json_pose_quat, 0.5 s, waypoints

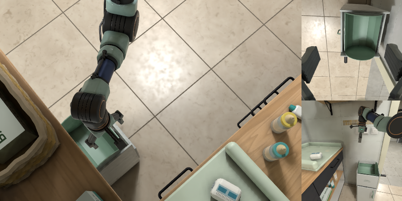R 296 -364 1010, 13 -2 -99, 9 -100 3, 96. Base. Camera 540 -368 2084, -21 16 -96, 65 76 -2
{"arm": {"position": [0.296, -0.364, 1.010], "rotation": [0.012, 0.997, 0.044, 0.062], "gripper": 0.096}, "base": [0.000, 0.000, 0.000]}

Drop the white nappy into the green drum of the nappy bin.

{"arm": {"position": [0.475, -0.281, 1.043], "rotation": [-0.022, 0.987, 0.101, 0.123]}}
